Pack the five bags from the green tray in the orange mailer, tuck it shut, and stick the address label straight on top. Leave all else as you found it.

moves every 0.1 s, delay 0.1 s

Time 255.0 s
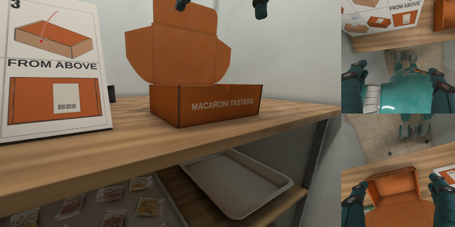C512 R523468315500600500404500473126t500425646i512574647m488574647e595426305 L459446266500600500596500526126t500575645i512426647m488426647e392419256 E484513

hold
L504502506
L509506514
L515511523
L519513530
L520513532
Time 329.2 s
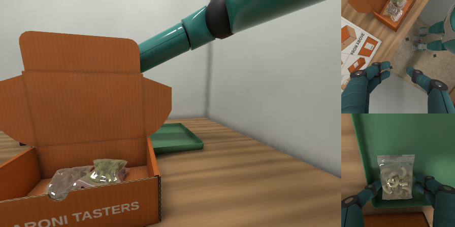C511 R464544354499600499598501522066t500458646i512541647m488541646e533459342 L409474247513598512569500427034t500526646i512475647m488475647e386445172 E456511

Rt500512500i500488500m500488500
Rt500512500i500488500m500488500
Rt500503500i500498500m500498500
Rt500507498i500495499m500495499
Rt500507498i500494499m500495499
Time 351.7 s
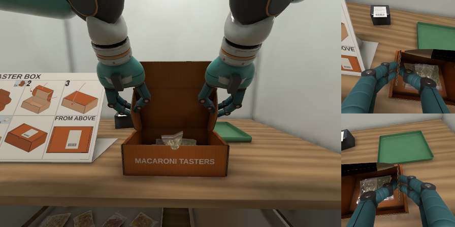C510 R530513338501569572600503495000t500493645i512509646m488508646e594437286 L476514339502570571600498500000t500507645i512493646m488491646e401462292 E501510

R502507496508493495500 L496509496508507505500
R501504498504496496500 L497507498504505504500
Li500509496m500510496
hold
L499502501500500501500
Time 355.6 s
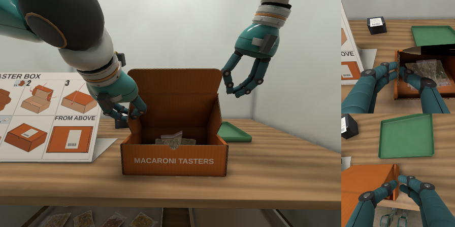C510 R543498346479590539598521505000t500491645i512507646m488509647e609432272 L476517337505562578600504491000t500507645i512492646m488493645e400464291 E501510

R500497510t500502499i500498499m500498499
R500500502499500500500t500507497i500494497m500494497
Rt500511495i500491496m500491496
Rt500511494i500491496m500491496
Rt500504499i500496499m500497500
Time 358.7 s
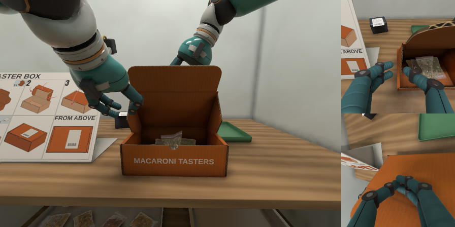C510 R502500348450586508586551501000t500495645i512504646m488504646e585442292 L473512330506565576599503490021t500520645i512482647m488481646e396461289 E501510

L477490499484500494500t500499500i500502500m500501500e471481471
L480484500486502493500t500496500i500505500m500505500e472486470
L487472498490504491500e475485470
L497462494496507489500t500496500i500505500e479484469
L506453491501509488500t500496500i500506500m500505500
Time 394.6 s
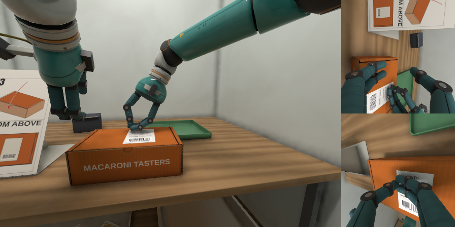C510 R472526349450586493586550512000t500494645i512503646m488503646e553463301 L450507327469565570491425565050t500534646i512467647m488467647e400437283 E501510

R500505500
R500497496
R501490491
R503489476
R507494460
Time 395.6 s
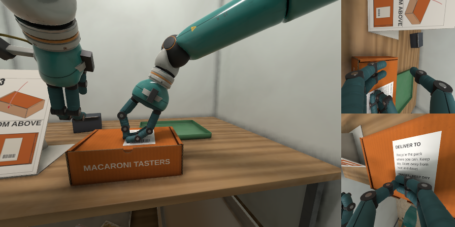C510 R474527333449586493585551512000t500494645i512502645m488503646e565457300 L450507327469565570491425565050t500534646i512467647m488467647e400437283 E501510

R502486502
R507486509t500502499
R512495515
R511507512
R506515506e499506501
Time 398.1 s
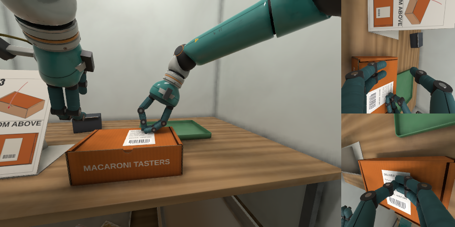C510 R482526350450586493585551512000t500494645i512502645m488502646e561463301 L450507327469565570491425565050t500534646i512467647m488467647e400437283 E501510

R511464499t500497501i500505501m500505501
R521461496t500484502i500516502m500518502
R528461495t500478501i500528501m500523501
R531465494t500475500i500524500m500526500
R527472495i500518499e523481491
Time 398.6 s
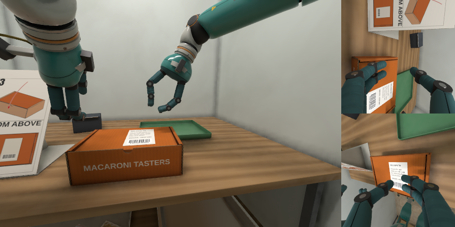C510 R494505348450586493585551512032t500474646i512524647m488522647e574451297 L450507327469565570491425565050t500534646i512467647m488467647e400438283 E501510

R521479496
R512488498i500505500
hold
R500500500
hold
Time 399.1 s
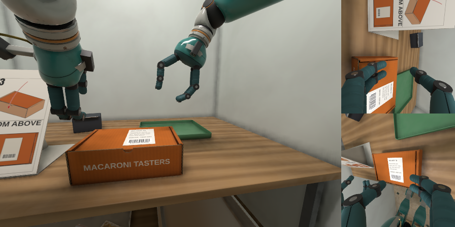C510 R500499347450586493585551512050t500465645i512533647m488533647e579447295 L450507327469565570491425565050t500534646i512467647m488467647e400437283 E501510

R500500500t500501500
hold
hold
hold
hold
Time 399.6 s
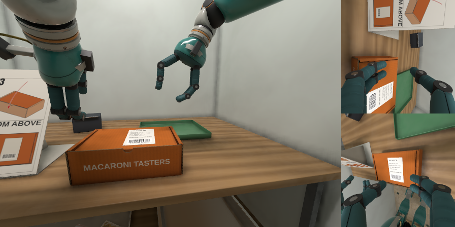C510 R500499347450586493585551512050t500466646i512533647m488533647e578447295 L450507327469565570491425565050t500534646i512467647m488467647e400437283 E501510

hold
hold
hold
hold
hold
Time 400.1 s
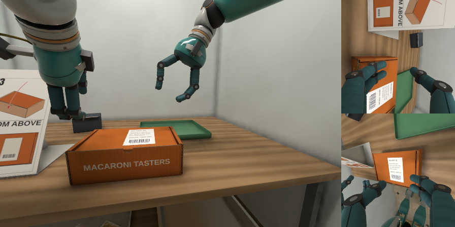C510 R500499347450586493585551512050t500466646i512533647m488533647e578447295 L450507327469565570491425565050t500534646i512467647m488467647e400437283 E501510

done
